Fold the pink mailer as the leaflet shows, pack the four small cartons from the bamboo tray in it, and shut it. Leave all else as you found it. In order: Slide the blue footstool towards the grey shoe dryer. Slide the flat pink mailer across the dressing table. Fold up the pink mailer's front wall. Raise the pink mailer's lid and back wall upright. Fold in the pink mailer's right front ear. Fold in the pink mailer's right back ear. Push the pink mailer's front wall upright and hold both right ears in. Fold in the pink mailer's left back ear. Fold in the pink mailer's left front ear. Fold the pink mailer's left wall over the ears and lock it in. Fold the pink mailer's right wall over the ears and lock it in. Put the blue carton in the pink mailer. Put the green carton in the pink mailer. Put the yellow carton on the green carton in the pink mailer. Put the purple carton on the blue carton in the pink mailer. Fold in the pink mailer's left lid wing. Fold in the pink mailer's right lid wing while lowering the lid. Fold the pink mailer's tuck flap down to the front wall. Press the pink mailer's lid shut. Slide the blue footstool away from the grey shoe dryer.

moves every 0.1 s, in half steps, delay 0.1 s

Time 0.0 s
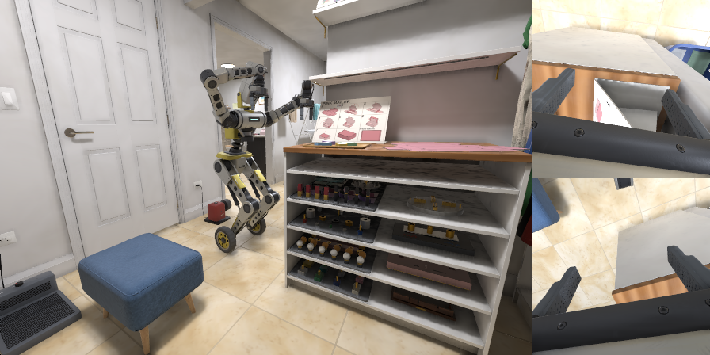C513 R489481604500600500562500578110e425442575 L566495646500600500562500578110e566458716

hold
B497500494
B488500480
B477501462
L496498499 B469501448
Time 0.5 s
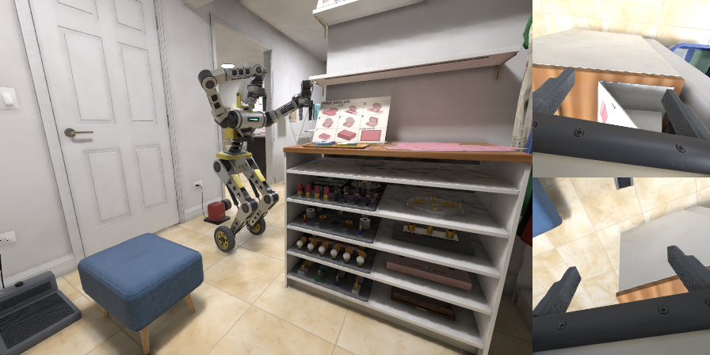C513 R484481604500600500565500576110e421442577 L563496644500600500565500576110e566458715

R496498501 B465502440
R498500500 L498500498 B464502440
B469502448
B478501462
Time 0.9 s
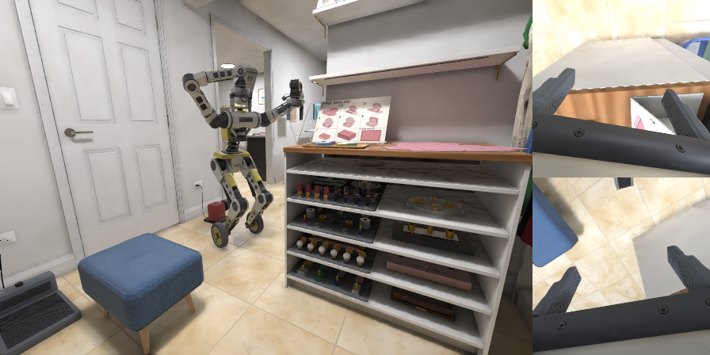C513 R459481611500600500577500564110e393442594 L543495636500600500577500563110e559458705

L504502501 B489500481
B497500492
R504500499 B498500490
B495500479
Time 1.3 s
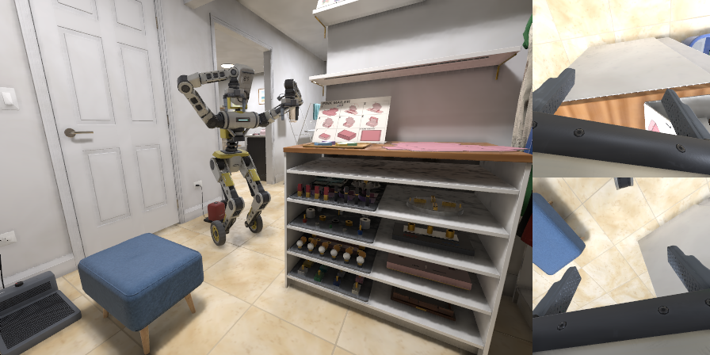C513 R451481614500600500581500559110e382442603 L537495634500600500581500559110e556458702

R498500502 B490500467
B487501457
R498500500 B484501448
B482501441
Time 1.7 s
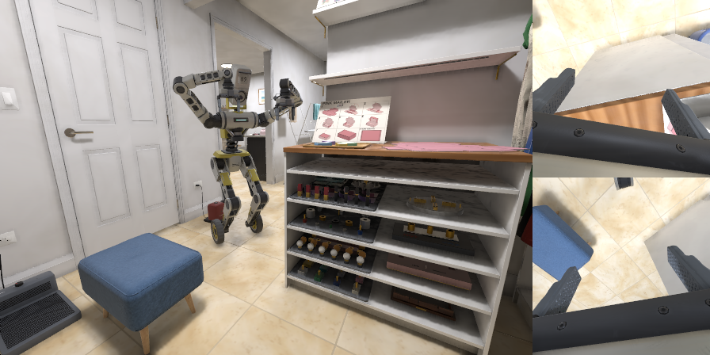C513 R440481617500600500586500550110e372442612 L527495628500600500587500550110e554458694

R498500500 L498500498 B481501434
B479501428
B478501424
B477502421
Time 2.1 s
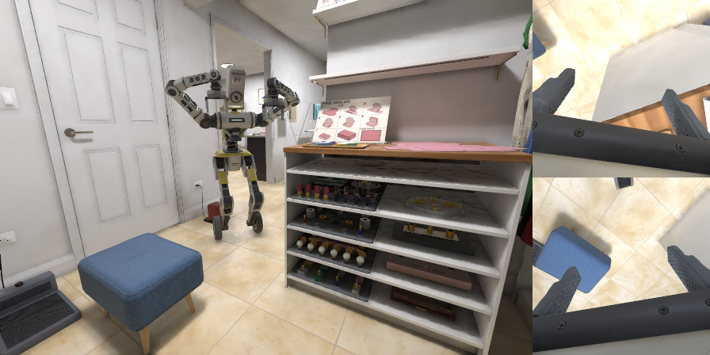C513 R416481627500600500596500529110e347442641 L503495618500600500596500528110e544458675

B477502420
B477502420
B477501421
B478501424
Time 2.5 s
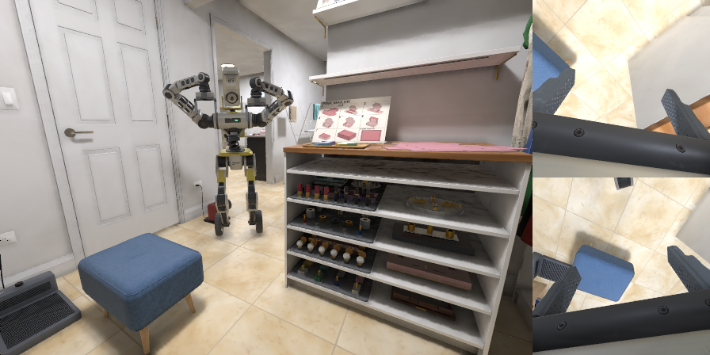C513 R397481641500600499600500508110e334442665 L481495614500600500600500508110e534458663

B479502428
B481502434
B483501441
B485500449
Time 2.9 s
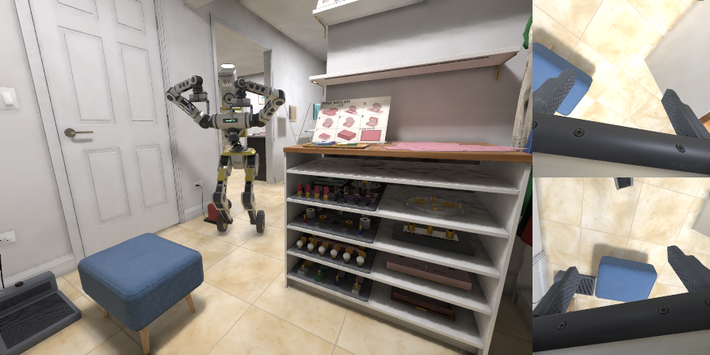C513 R381481661500600499599500485110e324442703 L456495615500600500599500485110e517458649

L500500500 B487500457
B490500467
L502500500 B494500477
B497500488
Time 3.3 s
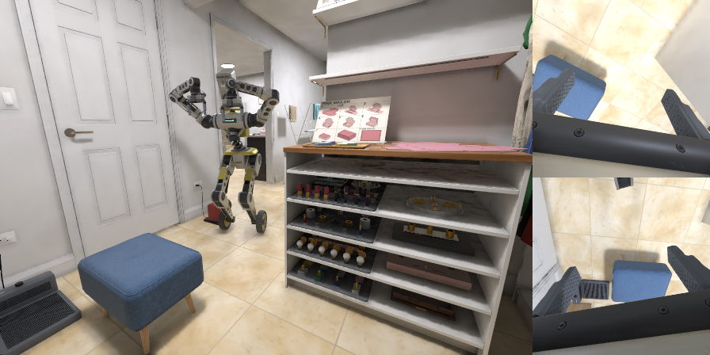C513 R375481671500600499597500475110e323442719 L445495618500600500597500475110e509458645

R502500498 L502500498 B502500495
R502500498 B511500495
B522500488
B534500481
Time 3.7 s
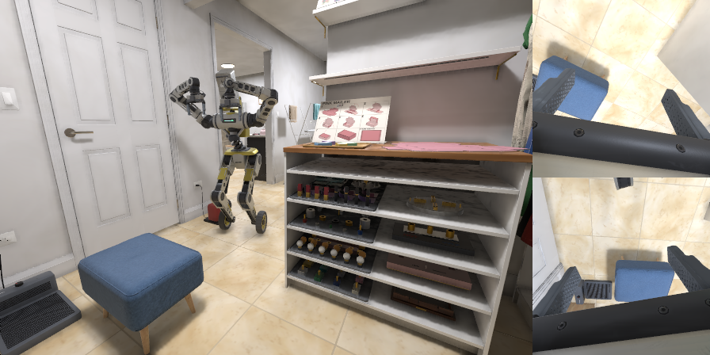C513 R374481670500600499596500473110e322442718 L443495615500600500596500473110e508458643

B544499476
B553499472
B560498468
R498500500 B564498465
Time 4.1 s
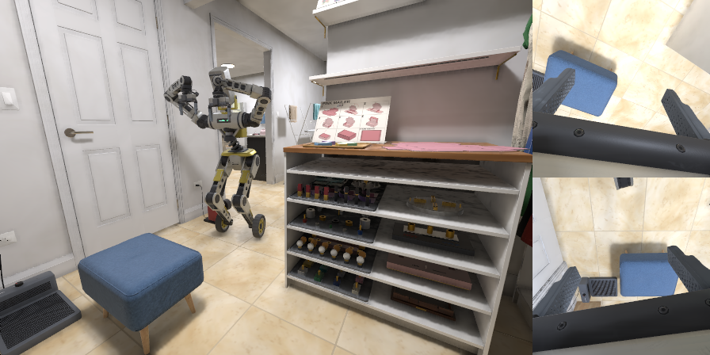C513 R361481653500600499594500465110e314442705 L425495592500600500593500465110e492458613

B566498464
B566498464
B564498466
B559498468
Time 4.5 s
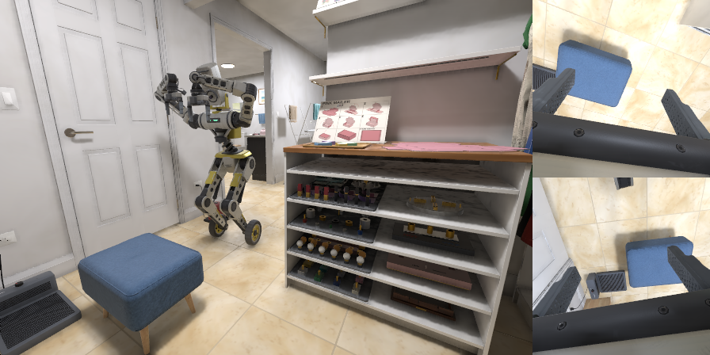C513 R346481636500600500590500456110e306442695 L404495570500600500590500456110e475458588

L500500502 B553498471
B545499475
B535499481
R502500500 B524500487
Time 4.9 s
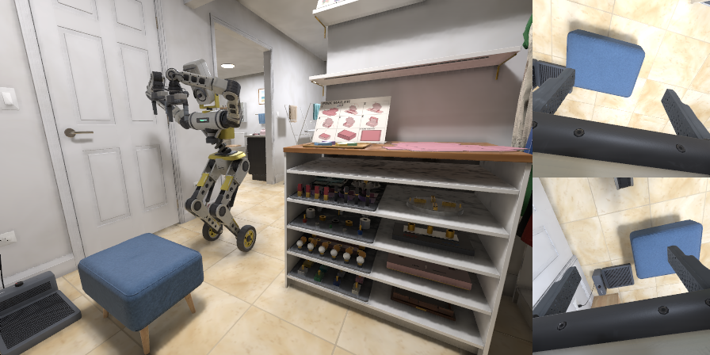C513 R330481622500600500586500448110e294442682 L382496551500600500586500448110e452458559

B512500494
hold
hold
L502498500
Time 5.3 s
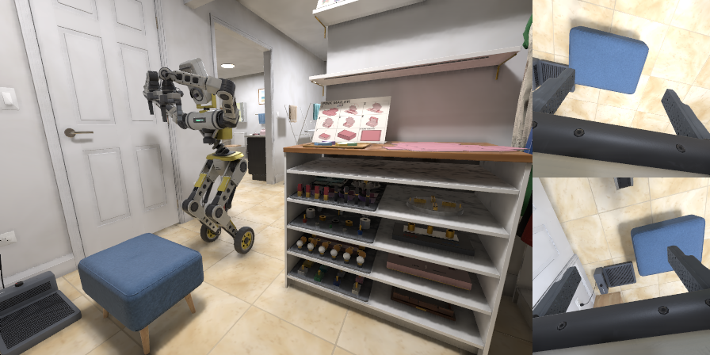C513 R329481620500600500585500448110e293442681 L380495549500600500585500447110e449458556

hold
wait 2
R500502500 L500502500
R500510500e500510500 L500510500e500510500
R500520500e500522500 L500520500e500522500
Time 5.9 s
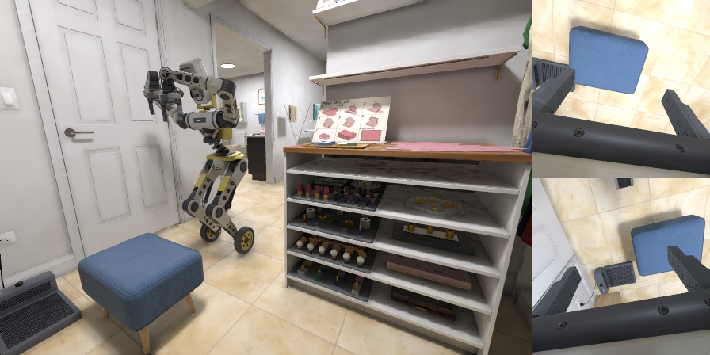C513 R329481620500600500585500448110e293442681 L380495549500600500585500447110e449458556

R500530500e500532500 L500530500e500532500
R500538500e500538500 L500538500e500538500
R500546500e498544500 L500546500e500544500
R500554500e496546499 L500554500e502548498
